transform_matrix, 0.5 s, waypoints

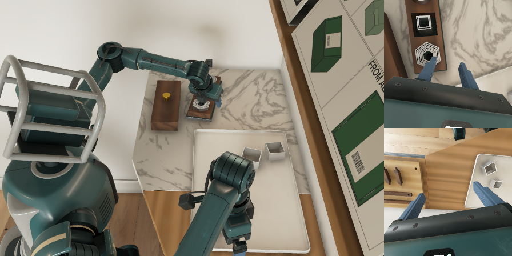R 370 -300 247, 0 0 -100, 0 100 0, 110. L 559 378 85, 36 35 -87, 70 -72 0, 51. Base. Camera 162 -763 986, 21 73 -65, 96 -27 0
right matrix: -1.000 0.000 0.000 0.370 0.000 1.000 0.001 -0.300 0.000 0.001 -1.000 0.247; gripper: 0.110
left matrix: 0.624 0.696 0.357 0.559 0.604 -0.719 0.345 0.378 0.497 0.000 -0.868 0.085; gripper: 0.051
base: 0.000 0.000 0.000

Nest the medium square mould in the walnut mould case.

right matrix: -1.000 0.001 0.000 0.370 0.001 1.000 0.001 -0.300 0.000 0.001 -1.000 0.247
left matrix: 0.839 0.258 0.478 0.535 0.226 -0.966 0.124 0.180 0.494 0.004 -0.869 0.085
